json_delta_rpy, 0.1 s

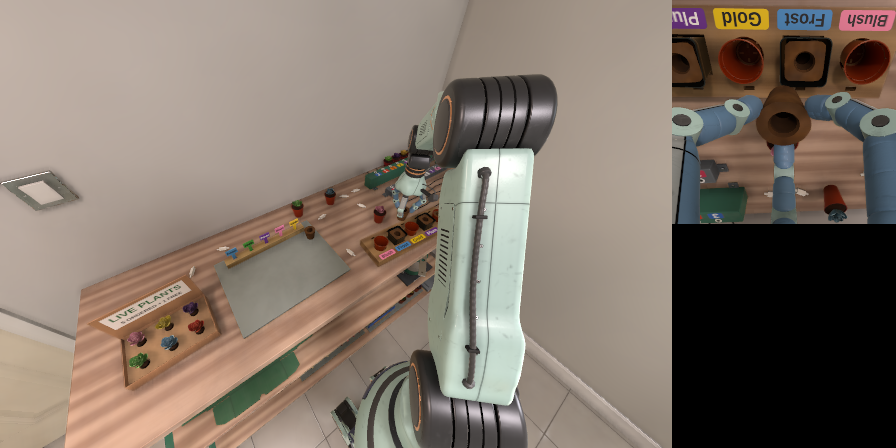R 393 -350 1004, 0 0 -100, 55 84 0, 37, tips 0 -27 146, 23 13 146, -23 13 146. Base. Head -33 46. Camera 39 166 1534, 58 -38 -72, -55 -84 0

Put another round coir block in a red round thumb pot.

{"arm": {"position": {"x": -7.1, "y": -14.1, "z": -1.1}, "rotation": {"roll": 0.0, "pitch": 0.1, "yaw": 0.9}, "grip": 0.16}}
